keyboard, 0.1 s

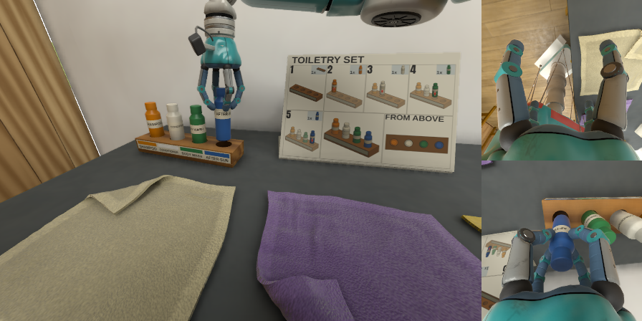R -43 69 413, -2 100 -2, -42 1 91, 32, tips 0 -22 123, 22 0 123, 0 23 123, -24 0 123. L -292 22 4, 0 100 -1, -43 1 90, 126, tips 0 73 123, 73 0 123, 0 -73 123, -73 0 123. Base. Head -25 28. Camera 208, 0 46 89, 100 0 0

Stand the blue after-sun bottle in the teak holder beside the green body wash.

R> d1 f5 s1 x15
